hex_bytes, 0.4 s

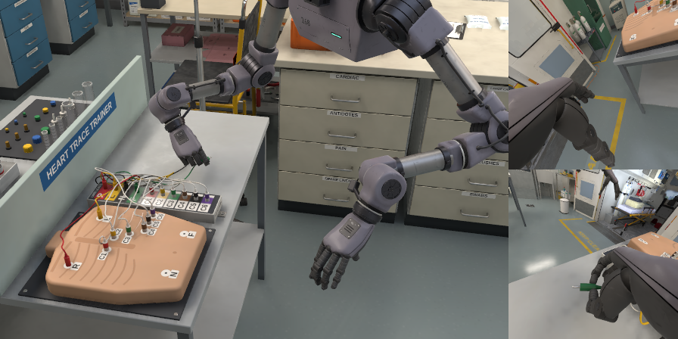R -166 982 1494, 33 93 16, 39 2 -92, 1, tips 14 34 108, 22 55 109, 5 45 63, -12 43 56, -28 40 51. L 179 903 948, 0 100 0, 83 0 56, 96, tips 15 12 123, 26 -105 124, 5 -106 125, -16 -106 122, -40 -102 103. Base. Camera 1044, 0 56 83, 100 1 0

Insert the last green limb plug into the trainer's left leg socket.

8588C95846F455A5F0FFF8078417DF8007CA7E7800800800800800800800800800800800800800800800000800800800800800800800800800800800800800800800800800800
